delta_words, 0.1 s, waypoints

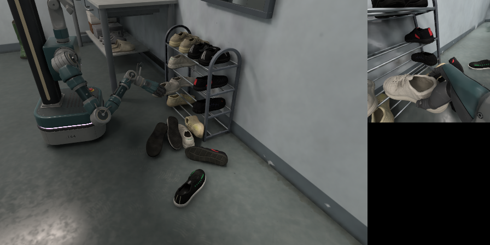R -137 760 1481, 46 69 56, 81 -8 -58, 58, tips 21 5 126, 21 78 127, 3 79 128, -14 76 123, -30 78 110. Base. Camera 1057, 1 57 82, 100 -2 0

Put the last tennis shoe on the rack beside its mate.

R right 30 down 40 away 80 tipaway 4 cw 16 tipright 4 close 15t498539495i500483497m501489499r502487497l500501500 B500500500
